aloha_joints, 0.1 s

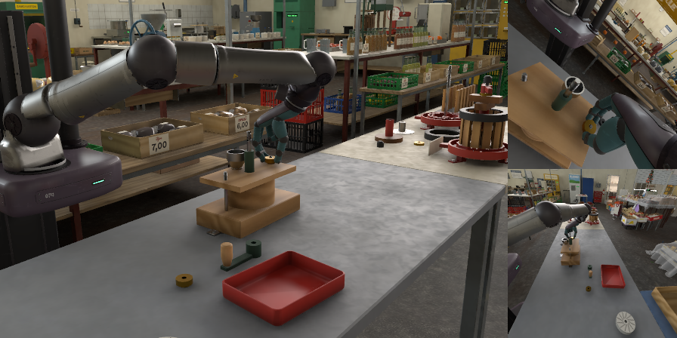R joints -17 68 64 52 -25 104 -120, 425 383 127, 0 2 -100, -100 -8 -1, 20, tips 16 29 124, 24 64 125, 6 65 125, -10 43 56, -22 42 51. Torso joints 598. Base. Camera 1155 -554 446, -62 74 -28, 77 64 -1
[-0.293, 1.182, 1.119, 0.903, -0.435, 1.814, -2.098, 0.21, 0.016, 0.029, 0.124, 0.024, 0.064, 0.125, 0.006, 0.065, 0.125, -0.010, 0.043, 0.056, -0.022, 0.042, 0.051, 0.598, 0.000, 0.000, 0.000]

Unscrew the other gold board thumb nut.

[-0.350, 1.197, 1.107, 0.841, -0.480, 1.909, -2.201, 0.05, 0.015, 0.056, 0.114, 0.022, 0.050, 0.120, 0.006, 0.052, 0.119, -0.010, 0.044, 0.056, -0.022, 0.042, 0.051, 0.598, 0.000, 0.000, 0.000]
